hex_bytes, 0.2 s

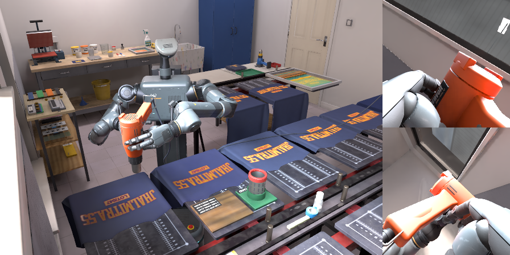R -207 515 1077, 98 1 -21, -21 -18 -96, 69, tips 17 -13 122, 29 102 125, 6 44 75, -13 40 67. L -220 509 948, -93 32 14, 18 10 98, 74, tips 19 -7 124, 29 -101 125, 6 -93 125, -14 -43 56. Base. Camera 937, -1 44 90, 100 2 0

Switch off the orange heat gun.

7A77F17F48008008003DB8008008008018137F280080080080080080080080080080080080063B7F1802805800800800800800800800800800800800800
